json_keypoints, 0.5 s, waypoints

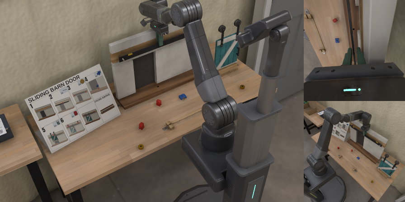R 667 -27 312, 0 0 -100, 100 7 0, 13. Base. Camera -846 713 1430, 68 -30 -67, -44 -90 -4
{"arm": {"points": [666.9, -26.5, 432.4, 650.8, -27.7, 312.3, 683.5, -25.4, 312.4]}, "base": [0.0, 0.0, 0.000]}

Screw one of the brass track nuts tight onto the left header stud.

{"arm": {"points": [656.2, -26.5, 459.3, 640.0, -27.9, 339.3, 672.7, -25.3, 339.3]}, "base": [-0.1, -0.1, 0.000]}
